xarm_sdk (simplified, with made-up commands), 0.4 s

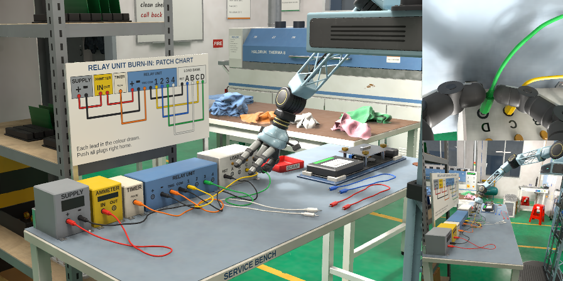R 804 -222 40, 23 31 -93, -30 93 23, 8, tips 0 -20 158, 30 125 157, 0 11 160, -30 125 157. Base. Camera -629 1091 571, 78 -59 -21, -61 -79 -1
arm.set_servo_cartesian([804.4, -221.8, 39.7, 165.9, 17.4, -166.5])
arm.set_gripper_position(44)
arm.move_thumb(0.0, -20.0, 158.1)
arm.move_index(30.3, 124.5, 156.6)
arm.move_middle(0.0, 11.2, 160.1)
arm.move_ring(-30.3, 124.8, 156.9)
base.move(0.0, 0.0, 0.0)

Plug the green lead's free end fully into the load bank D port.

arm.set_servo_cartesian([804.6, -221.9, 39.7, 165.9, 17.4, -166.5])
arm.set_gripper_position(0)
arm.move_thumb(0.0, -11.2, 154.1)
arm.move_index(30.3, 116.3, 163.3)
arm.move_middle(0.0, -0.3, 152.7)
arm.move_ring(-30.3, 115.7, 164.5)
